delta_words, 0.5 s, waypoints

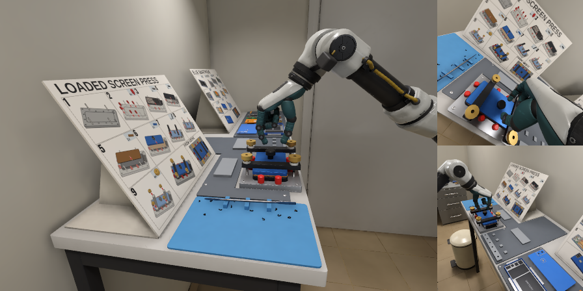R 127 160 530, 2 100 1, -98 2 19, 16, tips 17 25 124, 17 69 126, 7 43 69, -10 41 59, -22 41 54. Base. Camera 240, -2 31 95, 100 6 0

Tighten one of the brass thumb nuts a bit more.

R left 65 down 6 near 42 tipnear 1 ccw 45 open 2t498498500i499501500m499500506r500499506l500499504 B500500500
